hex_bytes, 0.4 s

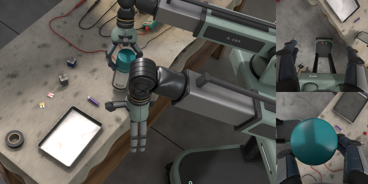R 47 1159 847, -1 87 -49, -100 -6 -7, 58, tips 0 -47 145, 12 28 146, -12 29 146. L 78 997 528, 0 100 0, -14 0 99, 126, tips 0 75 145, 12 -74 147, -12 -74 147. Camera 1305, 8 84 54, 100 -9 0

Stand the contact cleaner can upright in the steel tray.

ADDAF79146987FDB33A83800800800800800800800800800800800800800800800000800800800800800800800800800
